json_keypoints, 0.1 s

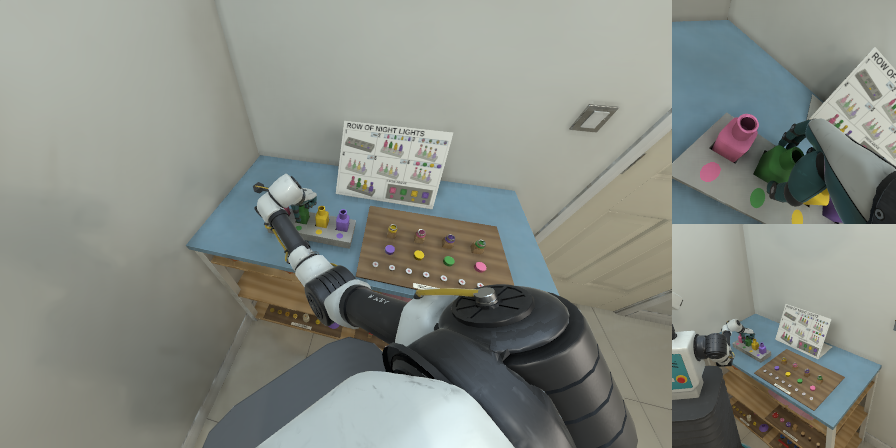R 618 -239 79, 0 0 -100, 71 -71 0, 52, tips 15 13 124, 24 80 125, 7 80 125, -10 40 66, -22 39 59. Base. Head -32 49. Camera 60 -43 680, 56 -34 -76, -52 -85 0
{"arm": {"points": [617.6, -239.1, 198.9, 592.6, -213.1, 78.9, 643.6, -264.0, 78.9], "thumb": [15.0, 13.0, 124.3], "index": [23.9, 79.9, 125.2], "middle": [6.8, 80.0, 125.0], "ring": [-9.6, 40.1, 65.6], "little": [-21.7, 39.0, 59.4]}, "base": [0.0, 0.0, 0.000], "head": [-0.551, 0.854]}

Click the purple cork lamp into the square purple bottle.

{"arm": {"points": [617.7, -239.6, 209.5, 596.0, -216.8, 89.5, 640.5, -261.2, 89.5], "thumb": [15.0, 18.0, 124.3], "index": [23.8, 74.9, 125.2], "middle": [5.8, 75.0, 125.0], "ring": [-9.6, 40.1, 65.7], "little": [-21.5, 39.0, 59.6]}}
